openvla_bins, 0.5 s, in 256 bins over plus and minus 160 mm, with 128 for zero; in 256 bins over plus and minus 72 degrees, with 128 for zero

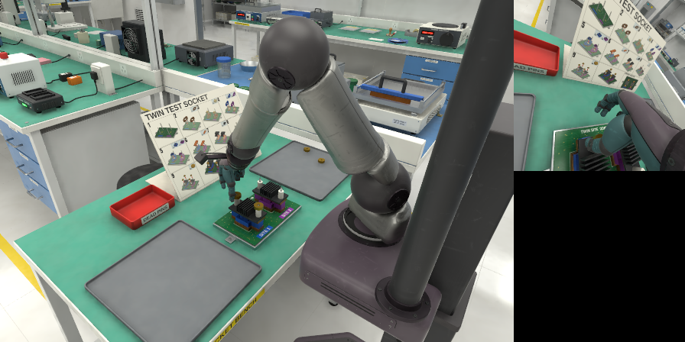R -82 55 1008, -2 85 53, -31 -50 81, 51, tips 16 10 125, 24 76 125, 6 76 125, -10 40 66, -21 39 59. Base. Camera 680, 1 -85 -53

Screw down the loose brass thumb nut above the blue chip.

160 131 125 128 128 128 107 126 131 128 128 128 128 128 128 128 128 128 128 128 128 128 128 128 128
